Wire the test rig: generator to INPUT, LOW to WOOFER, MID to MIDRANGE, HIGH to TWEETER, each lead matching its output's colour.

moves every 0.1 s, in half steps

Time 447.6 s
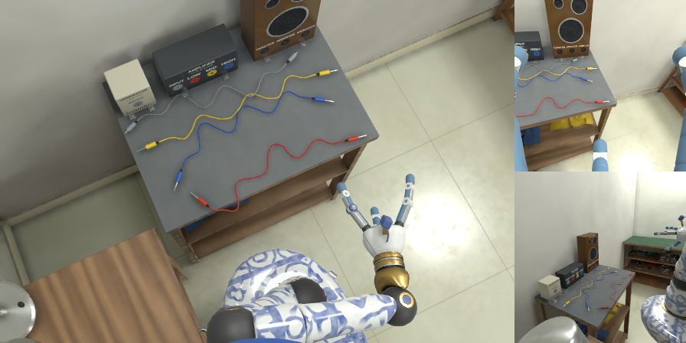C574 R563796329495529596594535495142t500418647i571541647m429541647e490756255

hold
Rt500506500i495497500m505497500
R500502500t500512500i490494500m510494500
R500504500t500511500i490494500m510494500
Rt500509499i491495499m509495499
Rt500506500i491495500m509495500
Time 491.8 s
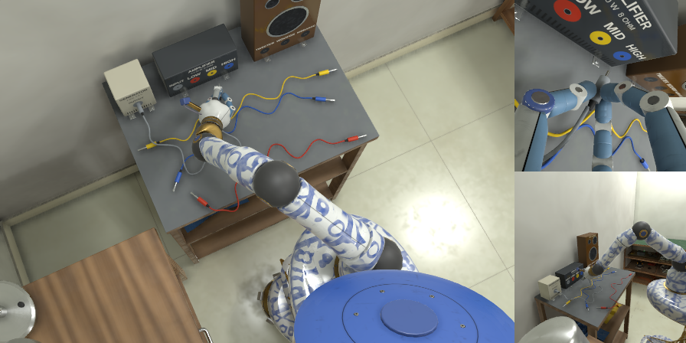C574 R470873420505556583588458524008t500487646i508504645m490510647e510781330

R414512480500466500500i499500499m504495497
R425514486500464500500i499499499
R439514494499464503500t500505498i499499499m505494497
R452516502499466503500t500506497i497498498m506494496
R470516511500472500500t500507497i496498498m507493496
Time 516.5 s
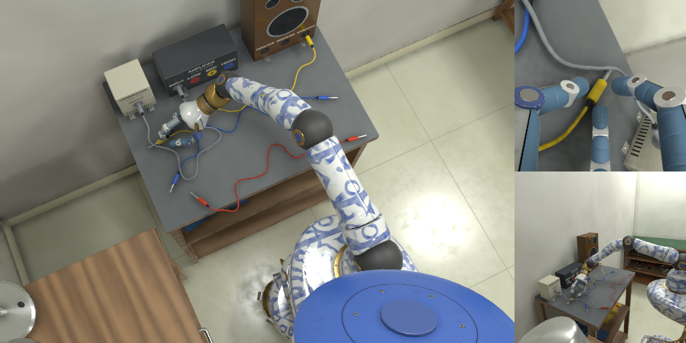C574 R435885394428558462434459563027t500479646i519511646m481511646e532808370

hold
hold
hold
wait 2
Re490498495
Re483494489
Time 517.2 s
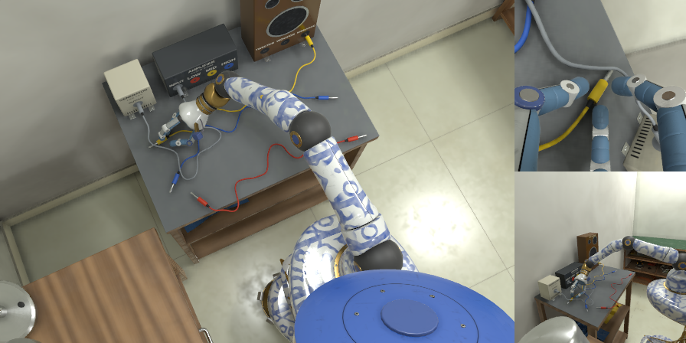C574 R435885394428558461433459562027t500479646i519511646m481511646e531808369

Re478494487
hold
hold
hold
R490502501
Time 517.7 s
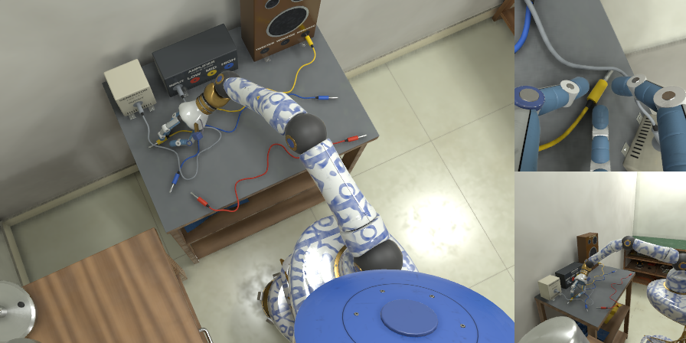C574 R435885394428558461434459562027t500479646i519511646m481511646e528808367

R482506502498498501500
R483514500
R489516500
R494510500
hold
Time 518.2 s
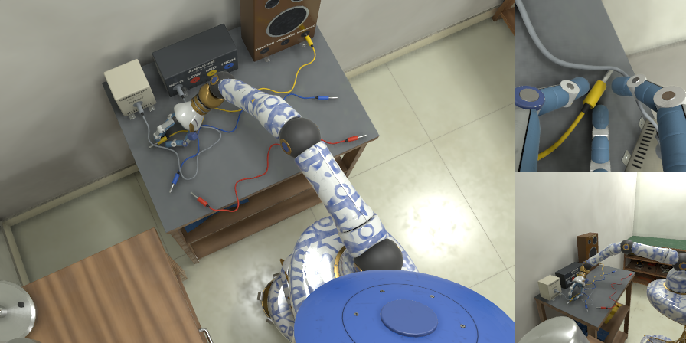C574 R432887394428557460433459562027t500479646i519511646m481511646e525813367

hold
hold
R500504500t500504500i496498500m504498500
R500506500
R500508500t500504500m504497500
R500508500t500504500i496498500m503497500
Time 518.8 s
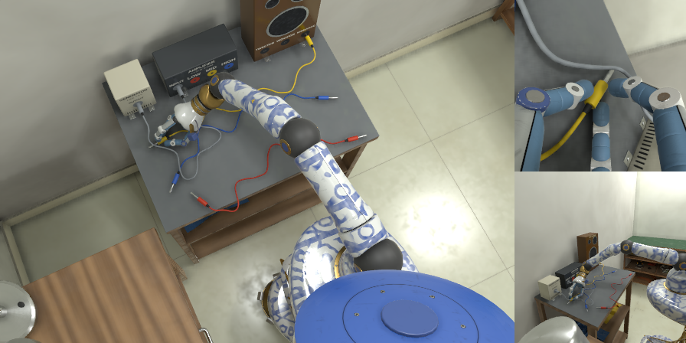C574 R432888394428557460433459562017t500485646i515509646m486509646e525814367

Rt500503501m503497500
R500502500t500500501i496498500m499499500
R500498500t500500499i498499498m502497498
R500494500t500503498i494497497m507494496
R508490504t500504498i495497497
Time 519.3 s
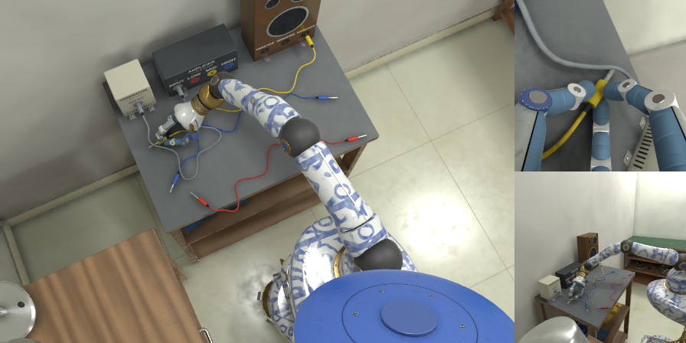C574 R432888394428557460433459562011t500486646i510506645m488508646e525814367

R517492511t500502499i499499500m503497499
R525496517500498500500i502501501m500498500
R529496517
R529492517t500503499i501501500m501497499
R525488517
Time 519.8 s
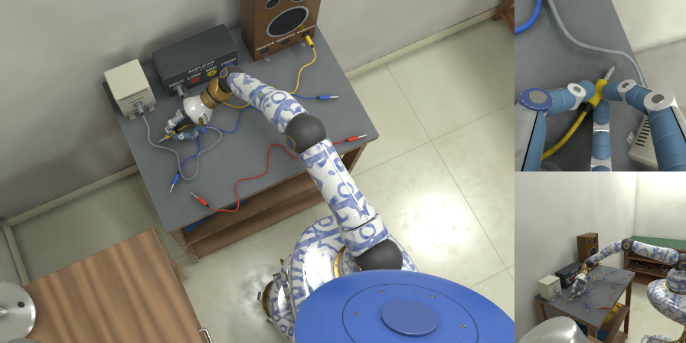C574 R439886399429557460433459562011t500486646i510506644m488508646e529812369

R519482512m503497498
R513476508
R508474506
R505478502
hold
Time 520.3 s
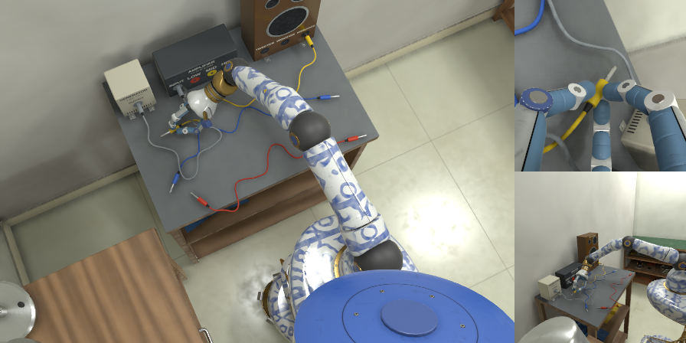C574 R442880400429557460433459562010t500486646i510506644m489509646e531808369

R500496500
hold
hold
R504496499500510500500
R508490499500522500500
R515486501500530500500
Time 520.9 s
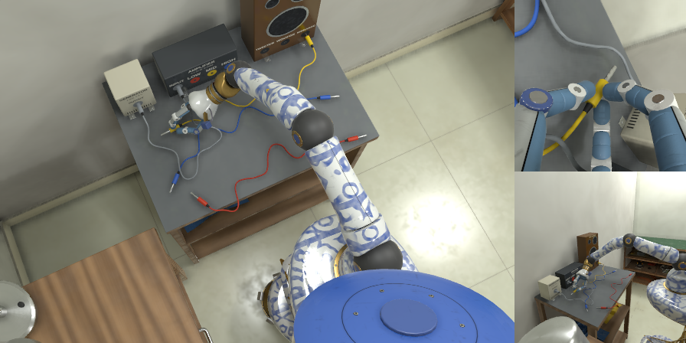C574 R442879401426557465438459567010t500486646i510506644m489509646e533803368

R518484502502534499500
R525484504502536499500
R531484508499536498500i499499500m503496498
R534484511499536498500
R534486513499534498500e543458491
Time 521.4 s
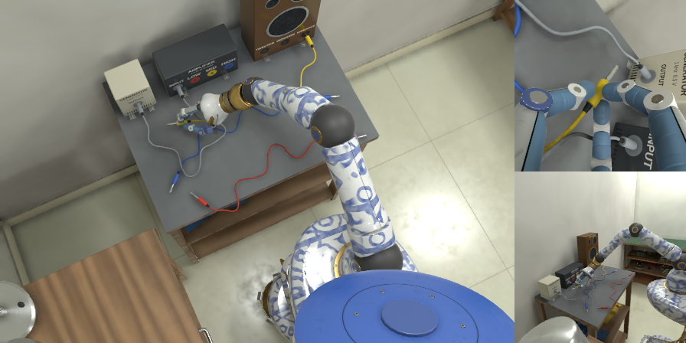C574 R449875403419558492463459584010t500486646i509505644m489509646e542786364

R537488514500534500500e544466493
R536490517500536500500i501500500m502497499e540470492
R534492518499536498500e535472490
R535492520499536498500e523474488
R535496520499536498500
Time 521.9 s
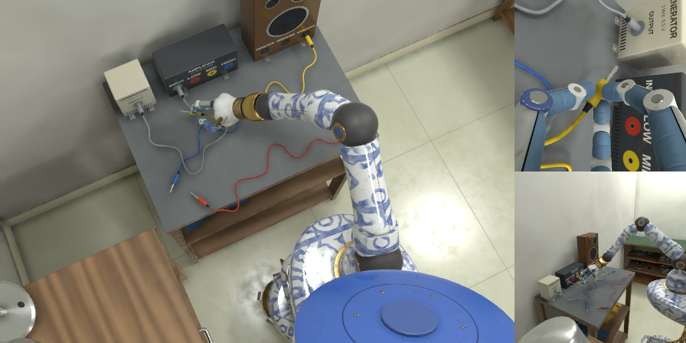C574 R459873409421559520493460591010t500486646i510505644m488509646e552778361

R535498520499536498500
R533500522502536499500
R532502525502536499500i499500500m504496498
R529502528499536498500t500504499i498499499m505495497
R527504529499538498500i497499499m506495497
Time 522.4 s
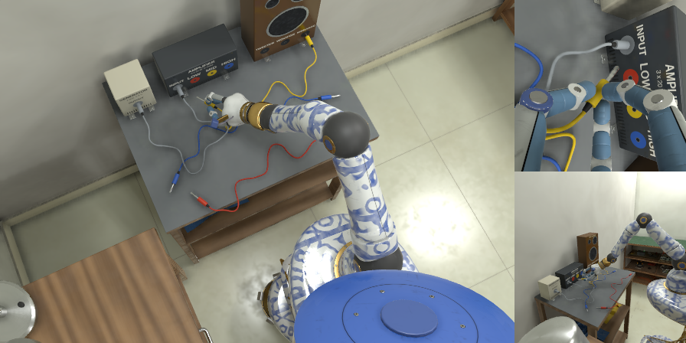C574 R468873416433559544523460589010t500486646i509505644m489508646e545772353

R525506529501538497500t500505497i496498498m506494496
R521508531502538499500t500506497m507494496
R515510531502538499500i497498499
R508512529501538497500t500507497i498499499m507493496
R500512523499538498500m506493496
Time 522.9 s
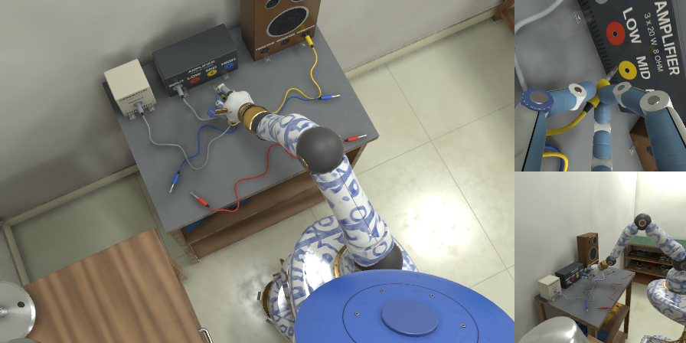C574 R474876424452560564551460576006t500487646i506503643m490508645e530773345

R495510517500536500500
R494506513502530499500
R494504508502524499500
R495502504
Rt500505498i501500500m504493497
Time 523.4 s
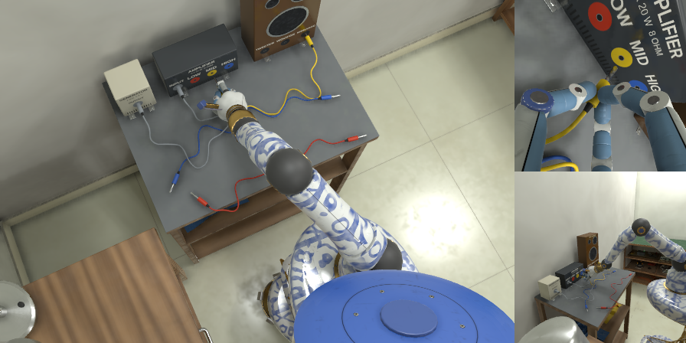C574 R474878427469560573568460562006t500487646i505503642m490508645e516778336

R498500501502502499500t500504498i502501501m503494498
hold
Rt500503499i503502502m500495499
R501498502t500504498i501501501m502495498
R496498506t500505498m504494497
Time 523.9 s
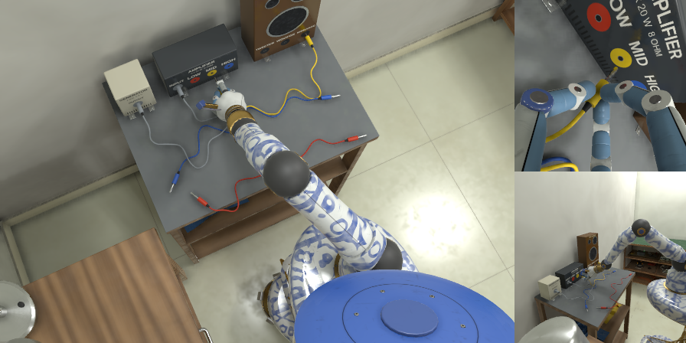C574 R474878427470560574568459561009t500486646i508504644m489508646e515778335

R491498510i498499499
R489498510
R491498510
hold
hold
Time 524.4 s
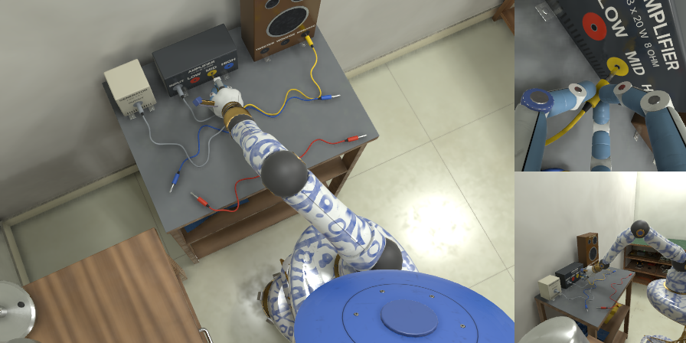C574 R471878430470560574568459561007t500486646i506504643m489508646e514780335

hold
R501498502
R499500504
R499502504
R500504506
R498502511498498501500
